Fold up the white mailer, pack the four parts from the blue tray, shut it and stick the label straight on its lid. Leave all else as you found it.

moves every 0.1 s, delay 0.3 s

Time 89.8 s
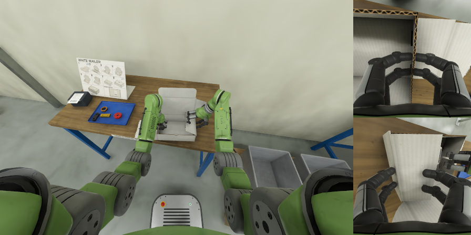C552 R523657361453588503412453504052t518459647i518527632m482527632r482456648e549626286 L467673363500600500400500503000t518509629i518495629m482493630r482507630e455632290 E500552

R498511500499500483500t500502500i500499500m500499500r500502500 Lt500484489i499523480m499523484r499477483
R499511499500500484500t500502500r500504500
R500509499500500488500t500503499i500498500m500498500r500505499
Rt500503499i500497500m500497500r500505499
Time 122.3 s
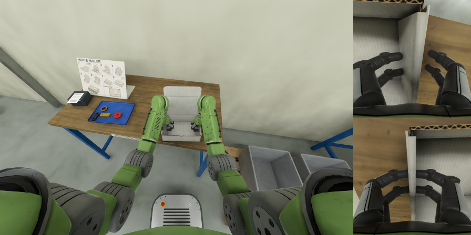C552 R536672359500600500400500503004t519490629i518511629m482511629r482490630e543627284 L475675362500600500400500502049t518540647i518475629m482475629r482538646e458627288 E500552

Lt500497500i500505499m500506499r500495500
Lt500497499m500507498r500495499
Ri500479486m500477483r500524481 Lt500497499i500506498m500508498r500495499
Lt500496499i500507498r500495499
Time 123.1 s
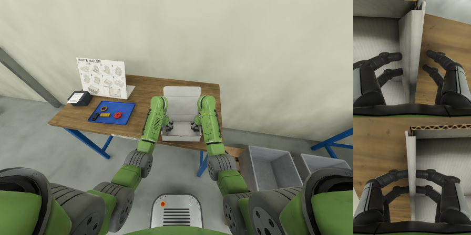C552 R536672359500600500400500503004t519491629i518511629m482511629r482490630e542627284 L474676362500600500400500502044t518535646i518475629m482474629r482531646e457628288 E500552

L491502500500500506500t500500489i500485506m500486506
Li500491503m500492503
L499500500i500496502
Li500500501m500500501
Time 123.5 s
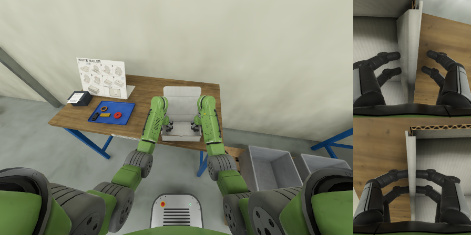C552 R536672359500600500400500503004t519490629i518511629m482511629r482490630e543627284 L473676362497600500400497502053t518536641i518467633m482467633r482530637e458628288 E500552

R500500500 Li500502500m500502500
Li500504499m500504499
Li500505499m500505498
Li500505499m500506498
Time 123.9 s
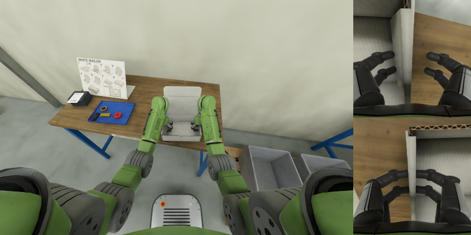C552 R536672359500600500400500503004t519490629i518511629m482511629r482490630e543627284 L472676362494600500400494502060t518534634i518459636m482459636r482534634e458627288 E500552

Li500505498m500506498
Li500505498m500506499
R501502498 Li500505498m500506499
R501505498 L498499499500500501500i500505499
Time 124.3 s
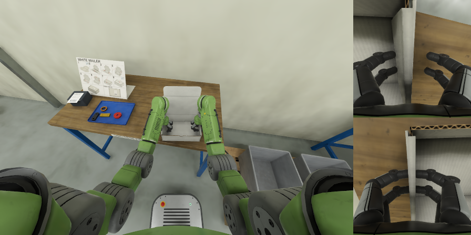C552 R536672358500600500400500503004t519491630i518511629m482511629r482490630e543626283 L472676361494600500400494502056t518534634i518462635m482462635r482534634e458627287 E500552

R501506498 L496499499500501503500i500505499m500506499
L493498500501500507500i500506499
L490498500501500508500m500507498
R502507498 L488498500500500507500i500508498
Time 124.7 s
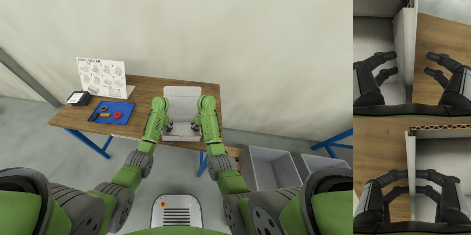C552 R536672359500600500400500503004t519491630i518511629m482511629r482490630e543627283 L472676361494600500400494502055t518534634i518463634m482463634r482534634e458627287 E500552

L487500500500500505500i500510498m500510498
Rt499514490i500478484m500477484r500523483 L486501501i500513498m500512498
L486501501i500515497m500515497
Li500517497m500517497
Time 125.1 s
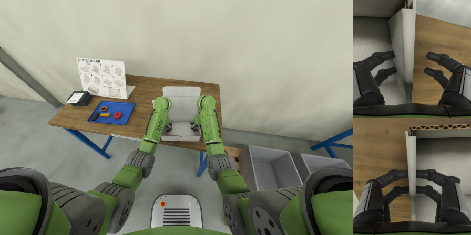C552 R535672359499600500400499502004t519491629i518512629m482512629r482491629e542627284 L470675361485599500401485503060t518534634i518459634m482459634r482534634e459627288 E500552

Li500518496m500518496
Li500519496m500519496
Li500519496m500518496
Lm500517496
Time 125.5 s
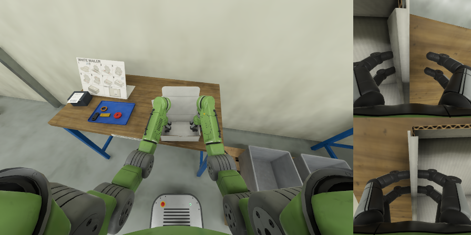C552 R535672359499600501400499502004t518492629i518513629m482513630r482492629e542627284 L468675361484599501401484503060t518534634i518458634m482459634r482534634e459627288 E500552

Li500516496m500516496
Li500514497m500514497
hold
Li500510498m500509498
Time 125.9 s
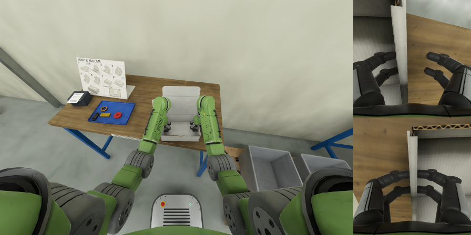C552 R535672359499600501400499502004t518492629i518513629m482513630r482492629e542627284 L468675361484599501401484503052t518534634i518467633m482467633r482534634e459627287 E500552

Li500509498
L495499501i500508499m500508499
L495497501i500507499m500507499
L494495501i500507499m500506499
L493494501i500507499m500506499
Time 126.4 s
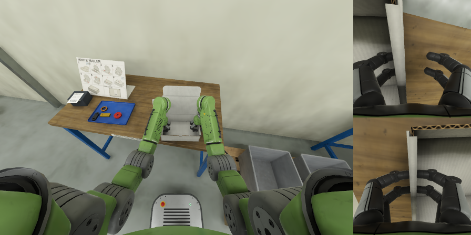C552 R535672359499600501400499503004t518492629i518513629m482513630r482492629e543627284 L468675361483599501401483503049t518534634i518470632m482470632r482534634e459627287 E500552

L493496501i500507499m500506499
Li500507498
Li500508498
Lm500508498
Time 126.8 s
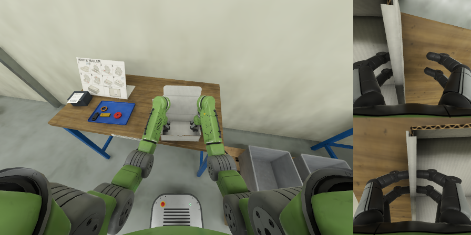C552 R535672359499600501400499503004t518492629i518513629m482513630r482492629e543627284 L467674361483599501401483503051t518534634i518467634m482467634r482534634e459626288 E500552

L495499500
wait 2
L496504501m500509497
L496508501i500510497
L496509500
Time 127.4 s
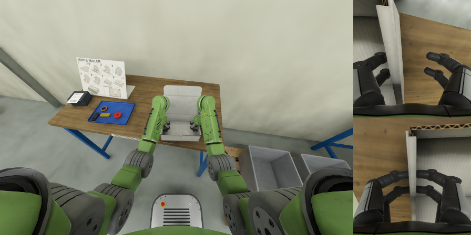C552 R535672359499600501400499503004t518492629i518513629m482513629r482492629e543627284 L466673361483599501401483502053t518534634i518465634m482465634r482534634e459626288 E500552

L497509500
L498507500
L500505500
L504502500500500499500
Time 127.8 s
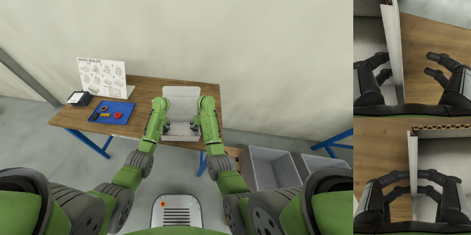C552 R535672359499600501400499503004t518492628i518513629m482513630r482492629e543627284 L467676361483599500401483502053t518534634i518465634m482465633r482534634e459627287 E500552

L510499499500500497500i500506500m500505500
L516496499500499493500i500504501m500503501
L520493499500500490500i500501501m500500501
L515494500500500493500i500495502m500495502
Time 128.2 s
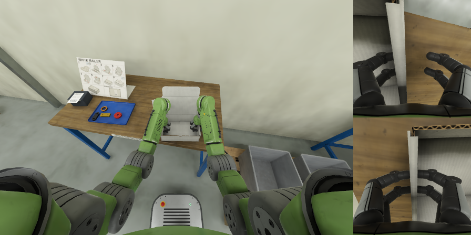C552 R535672359500600501400500503004t518492629i518513629m482513630r482492629e543627284 L469677362485599501401485502048t518534634i518470632m482470632r482534634e459627288 E500552

Li500493501m500494501
Li500494501m500495501
hold
hold
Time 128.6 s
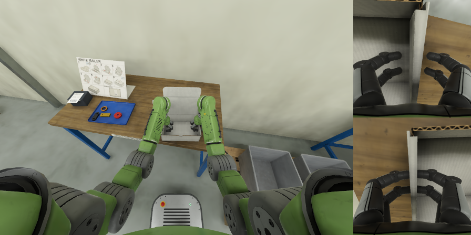C552 R536672359500600501400500503004t518492629i518513629m482513630r482492629e543627284 L474675361494600501400494502046t518534634i518472633m482471633r482534634e459627288 E500552

Li500499500m500499500
hold
L502500500
hold
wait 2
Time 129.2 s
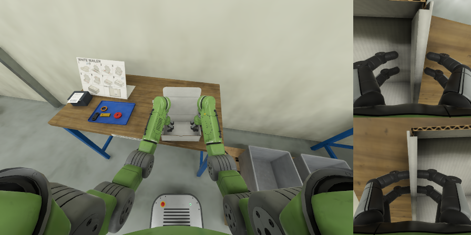C552 R536672359500600501400500503004t518492629i518513629m482513630r482492629e543627284 L475675361495600501400495502052t518534634i518466634m482466634r482534634e459627288 E500552

L500483500500500497500
L498466500500500494500
L494455501
L490457500
Re500503500 L483470500e493477504
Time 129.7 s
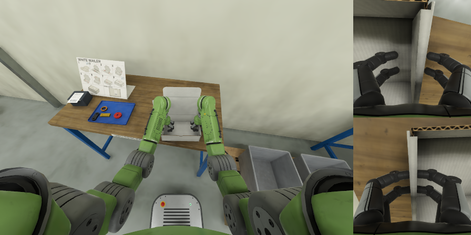C552 R536672359499600501400499503004t518492629i518513629m482513630r482492629e543627283 L475674361496600500400496502052t518534634i518466634m482466634r482534634e459627288 E500552

L479486500499500500500
L483502500
R502505497t500510494i500481489m500480489r500517489 L492511500
R501502498t500503498i500493497m500492497r500506497e500503499 L498517500e499504498
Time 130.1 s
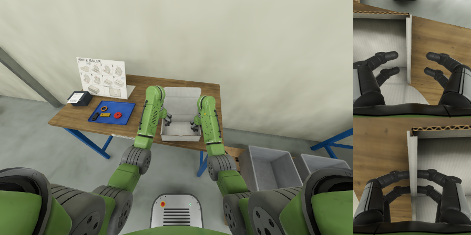C552 R536673359500600501400500503004t518492629i518513629m482513630r482492629e543628284 L469658362500600501400500502052t518534634i518466634m482466634r482534634e456619289 E500552

R500499498t500499500i500500501m500500501r500500501 L500518500
R499496498t500499500i500501500m500501500r500499500 L501518498
R498494499t500498500i500502500m500502500r500498500 L500520497i500497503
R498495500t500498499i500502499m500502499r500498499 L499520497i500495505m500496504
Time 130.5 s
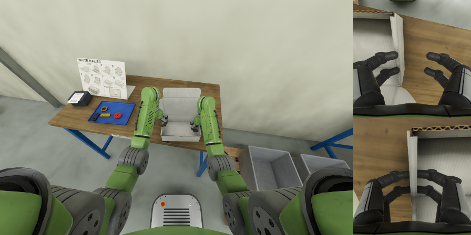C552 R536673359500600501400500503004t518492629i518513629m482513630r482492629e543628283 L466661362500600500400500502052t518534634i518467633m482467633r482534634e455620289 E500552

Rt500493500i500506500m500506500r500493500 Li500493507m500493506
Rt500487502i500511500m500511500r500485500 Li500491508m500492507
Ri500508501m500508501r500488501 Li500490508m500491507
Li500489509m500490508
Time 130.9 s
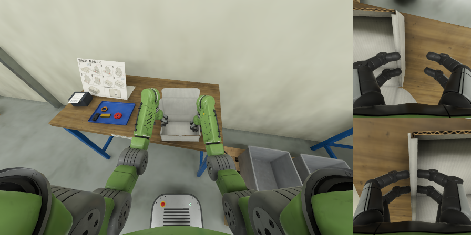C552 R535671359500600500400500503009t518489629i518515630m482515630r482489630e542628285 L466663364502600502400502502048t518534634i518471629m482471629r482534634e454621290 E500552

Li500488509m500489508
Li500488509m500489508
Li500487509m500488508
Li500487509m500488507
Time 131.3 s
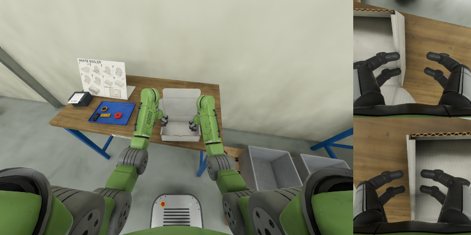C552 R535671359500600500400500503031t518477631i518524630m482524631r482476631e542628285 L466663364503600502400503502049t518534634i518469630m482469631r482534634e454621290 E500552

R501501502 Li500486508m500488507
Li500486508m500487507
R501501503 Li500486508
Li500486508m500487506
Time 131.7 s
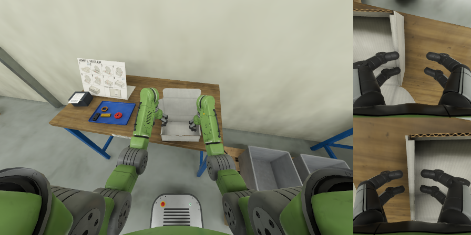C552 R535671359500600500400500503031t518476631i518524630m482524631r482476631e542628286 L466662364504600502400504502051t518534634i518468632m482467633r482534634e454621290 E500552

Li500486507m500487506
R501490502 L500511497i500485507m500486506
R502471502 L498490496498500505500
R509458501500499500500 L490475494499502504500m500487504
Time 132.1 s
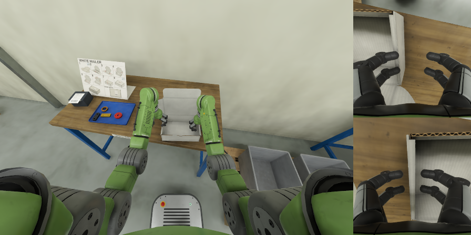C552 R535671360500600501400500503031t518476631i518524630m482524631r482476631e543628286 L466662364504600502400504502051t518534634i518467633m482467634r482534634e454621291 E500552

R521457497500498500500 L475466492500504503500i500495501m500498499
R532461492500497500500t501505500i500495500m500495500r500505500 L461469487500505502500i500508496m500508496
R539466490500497500500 L452477485500507502500i500512495m500511496
R543471491500495500500t500505500i500495500m500495500r500505500 L448486487500508501500i500510495m500508497
